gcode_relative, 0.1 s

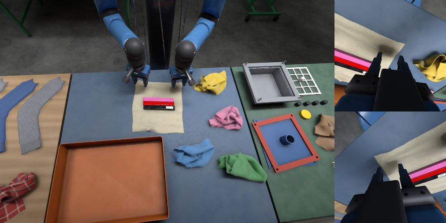R 307 -90 50, 0 0 -100, 29 96 0, 45. L 307 103 50, 0 0 -100, -26 96 0, 46. Base. Camera 738 10 704, -39 5 -92, 0 100 6

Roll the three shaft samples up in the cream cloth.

T1 G91 G1 X-10.8 Y0.3 Z-2.2 A-0.1 B-0.2 C3.1 S45.2
T2 G91 G1 X-8.9 Y0.3 Z-2.3 A0.2 B-0.1 C-3.1 S46.3
